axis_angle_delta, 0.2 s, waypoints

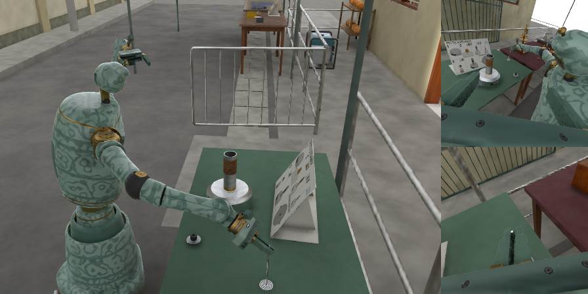R 592 -789 163, 67 -55 -51, -64 -77 0, 5. L 293 248 533, 24 -94 -24, -97 -24 -2, 110. Base. Camera 157 -1676 1048, 25 85 -46, 96 -28 0

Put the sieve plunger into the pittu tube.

right position: 0.1 0.8 1.6; rotation: 0.01 0.01 1.00 1.5; gripper: 0.0
left position: 0.0 0.0 0.0
base: 0.0 0.0 0.0
